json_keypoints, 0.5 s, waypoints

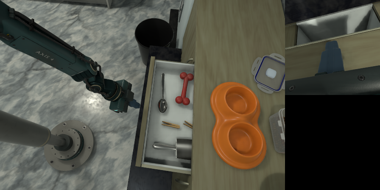R 538 153 30, 55 0 -84, 1 100 0, 0. Camera 603 -60 685, -7 37 -93, 99 14 -2
{"arm": {"points": [472.3, 152.9, 130.5, 537.9, 142.7, 30.0, 538.1, 162.7, 30.1]}}

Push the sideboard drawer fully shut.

{"arm": {"points": [504.6, 152.5, 130.8, 570.2, 142.3, 30.4, 570.3, 162.3, 30.4]}}
